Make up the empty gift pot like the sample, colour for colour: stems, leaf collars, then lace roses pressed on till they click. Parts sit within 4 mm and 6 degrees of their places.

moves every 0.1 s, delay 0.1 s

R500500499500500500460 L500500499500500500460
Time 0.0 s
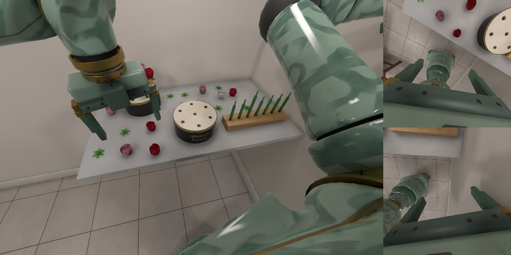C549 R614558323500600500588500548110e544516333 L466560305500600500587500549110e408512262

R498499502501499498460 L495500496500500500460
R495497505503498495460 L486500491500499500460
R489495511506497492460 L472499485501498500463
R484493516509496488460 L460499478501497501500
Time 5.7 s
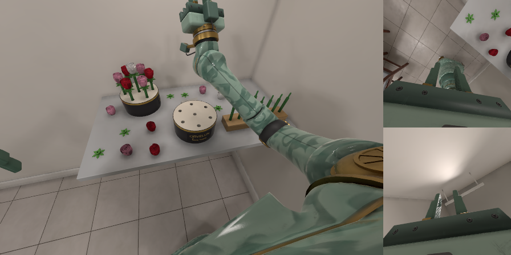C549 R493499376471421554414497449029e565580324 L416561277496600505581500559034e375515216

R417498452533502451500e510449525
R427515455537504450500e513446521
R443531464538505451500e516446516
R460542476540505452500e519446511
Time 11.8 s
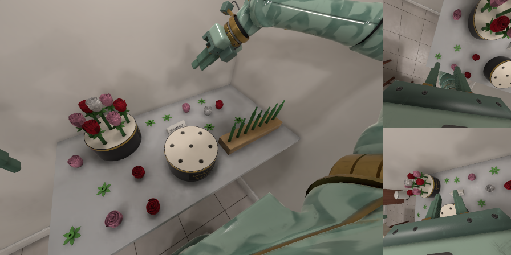C549 R508557360441578520569536563029e606524316 L416560277496600505581500559034e375515216

R545512486496500481500
R545512485495499481500
R547512485494498481500
R546511486493498481500
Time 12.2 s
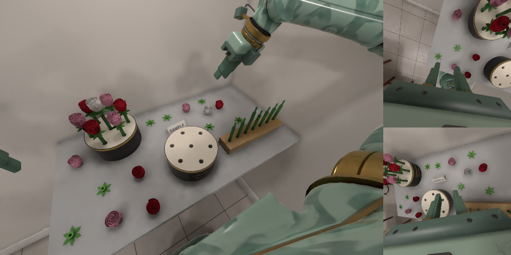C549 R527562354464592516577520561029e611525311 L416560277496600505581500559034e375515216

R547511485493497481500
R546512485493497482500
R544514485492497484500
R541516486492497486500
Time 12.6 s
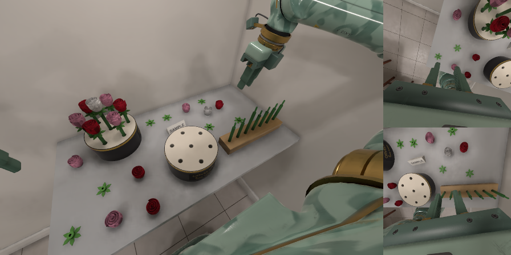C549 R546566349488599507578505563029e614529308 L416560277496600506581500559034e375515216

R529517490495497490500
R515516495497498494500
R505510498
hold
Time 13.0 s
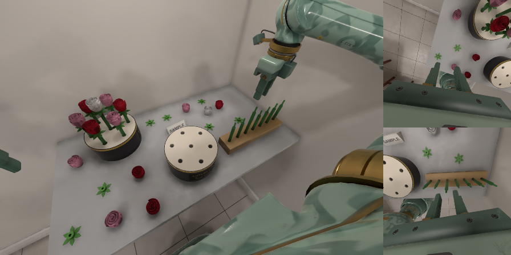C549 R556573346500600500576500565029e616532306 L416560277496600506581500559034e375515216

hold
hold
hold
R500505496
R500512492
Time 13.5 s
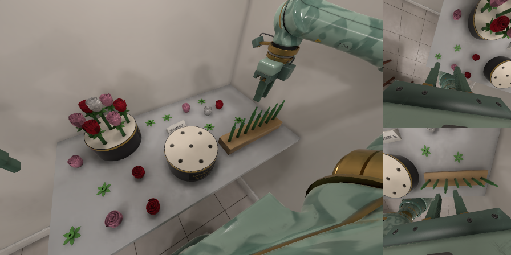C549 R556574346500600500576500565029e617532306 L416560277496600505581500559034e375515216

R501522492
R501528496
R501531498
R501528499501501500500
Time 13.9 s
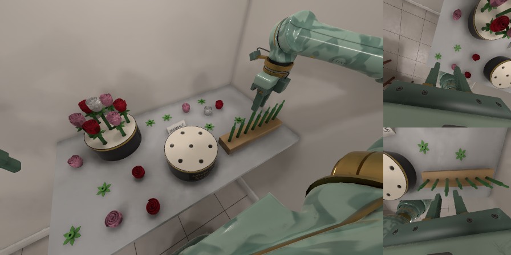C549 R556585344500600500576500565029e618535304 L416560277496600505581500559034e375515216

R501522499
R500513500
R500506500
hold
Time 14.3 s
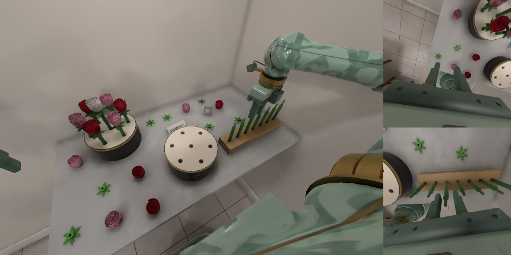C549 R557591343500600500576500565029e618537304 L416560277496600506581500559034e375515216

hold
hold
R500499500500500500480
hold
hold
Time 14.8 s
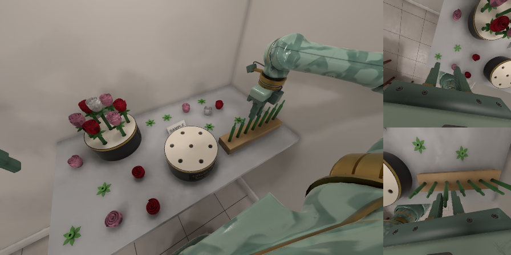C549 R557591344500600500576500565011e618537304 L416560277496600505581500559034e375515216

hold
R500494499
R500485499500500500497
R499474500
R498466500
